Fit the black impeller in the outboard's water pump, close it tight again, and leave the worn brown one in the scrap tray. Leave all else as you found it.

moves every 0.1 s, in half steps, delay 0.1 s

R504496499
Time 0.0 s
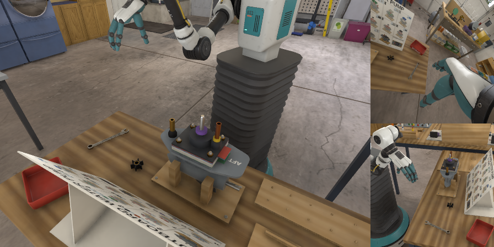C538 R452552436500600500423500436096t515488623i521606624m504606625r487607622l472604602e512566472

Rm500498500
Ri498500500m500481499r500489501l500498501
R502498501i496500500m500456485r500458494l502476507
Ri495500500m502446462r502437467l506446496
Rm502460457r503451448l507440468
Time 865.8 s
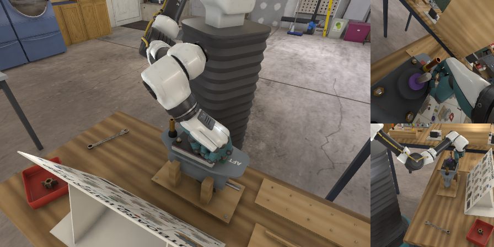C538 R514591338500600501592501462000t517537605i519560607m507543569r490540561l479540555e476550422

R504496501499438502500
R504496499500408500500
R504496499500400500500
R504496501500408500500t501503502i500497502m500500504r500500504l500499504
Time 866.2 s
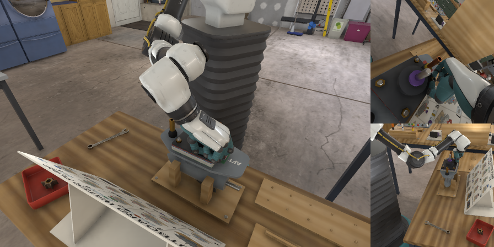C538 R515591338500600500600500495004t517534604i518562606m507543570r490540562l478540556e486545413

R504494506500436500500t501498502
R504494508500466500500t501499501i500501500
R500496506500490500500t501505497i501497497m500500499r500500499l501500500
R499496504500506500500t501512494i502491494m500500497r500500497l501500497
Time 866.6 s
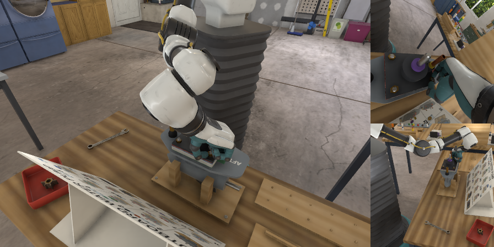C538 R515591338500600500595500532005t518532606i518561607m507543574r490540566l478539560e495539406

R497498503499538502500t501513494i502490495
R497498503499568502500t501507497i501494497m500500497r500500497
R497498503499590502500t501506498i501495498m500500497r500500497l501501497
R499498504500602500500t502507497i501493497m500500497r500500497
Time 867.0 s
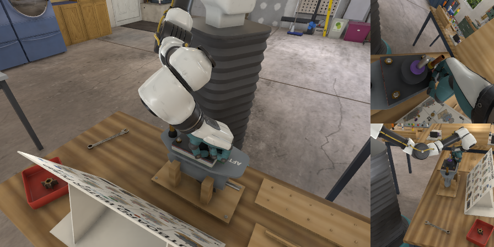C538 R515591338499600500600501505002t517535605i519560606m507543570r490540562l479539557e484546414

R501496504498594499500t501504498i500496498m500500499r500500499l500500499
R501496504499560497500t500500499i500499500m500500501r500500501l500499502
R503496503499512497500t500497501i500502500m500500502r500500502
R502496501500456500500i500502500
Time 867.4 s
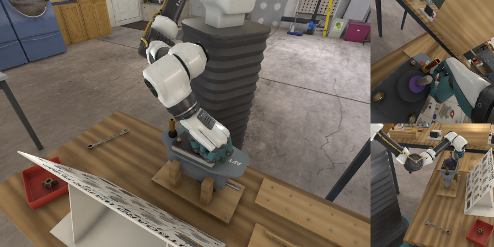C538 R515591338500600501590500457002t517535605i518560607m507543569r491540561l479539556e476551423

R502498501499416502500t500498501
R504496499500400500500t500499500
R506496502500402500500t500500499
R505494504500426500500
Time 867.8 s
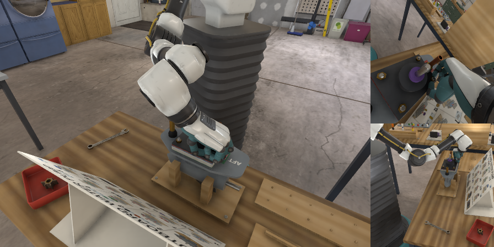C538 R515591338500600501600500505005t517533606i518562607m507543570r491540562l479539557e489543410

R504494506500460500500
Rt500499500m500500501r500500501l500500501
hold
hold
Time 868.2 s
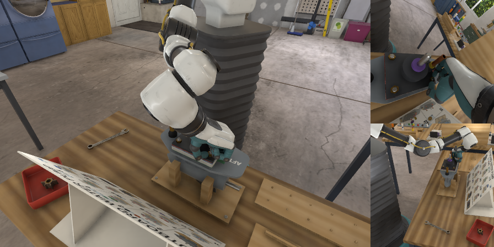C538 R515591338500600501595500531006t517532605i518562607m507543571r491540563l479539557e494540406

R501496503498498499500t500504501i500496501m499500503r499500503l500500502
R501496503498496499500
Ri500496501
R501496504500506500500t501501499i501498499
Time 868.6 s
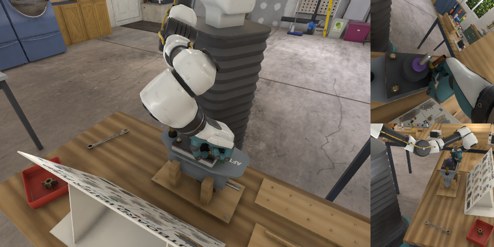C538 R515591338500600500595500532002t517534606i518560608m506543573r490540566l479539559e495539406

R499498504500536500500t501506496i501493495m500501498r500501498l500501498
R497498503499568502500t502512492i502488492m500500497r500500497l501500497
R497496503499592502500t502514493i503487493m500500497l501501497
R499494504500602500500m500500497r500500497l501501497
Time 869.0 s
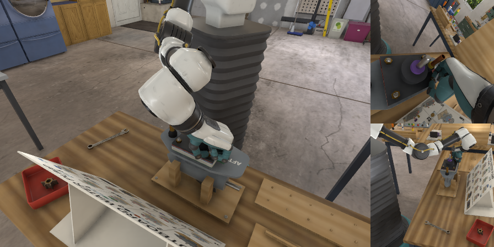C538 R515591338499600500600501505000t518536605i519558606m506543571r490540564l479539557e484546415

R501494504499592497500t501508496i499492496m500500499r500500499l500500499
R502494505499558497500t502501499i493500499m500500501r500500501l500499501
R503494503499510497500t502497500i493503500m500500502
R502496501500456500500t502496501i498503500
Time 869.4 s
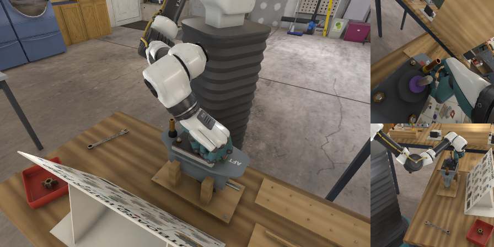C538 R515591338500600500590500457001t516535605i520559607m506543570r490540563l479539556e476551423

R503496499500416500500t501497501i499502499
R503496499500402500500t500499499
R504496501500402500500t500501500i499501501m500500503r500500503l500500503
R504496506500424500500t500504501
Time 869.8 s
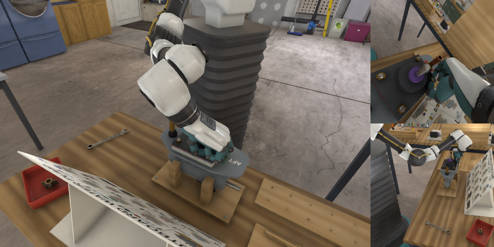C538 R515591338500600500600500505005t517532605i518562607m506543571r490540564l479539557e489543410

R504494508500454500500i500501501
Rt500499500i500499500
Rt501503498i501495498m500500499r500501499l501500499
R501498504499524502500t501508495i501490495m500500497r500500497l501500497
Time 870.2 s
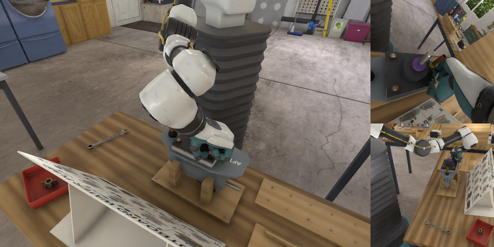C538 R515591338500600500595500532004t517533606i518562608m506543574r490540566l478539560e495539406

R499498502499556502500t501512494i502488494
R497496501499584502500m500500497r500500497l501500497
R497494503498598499500t502513494i502489495m500500497r500500497l501501497
R499494504499602497500t502510495i502491495
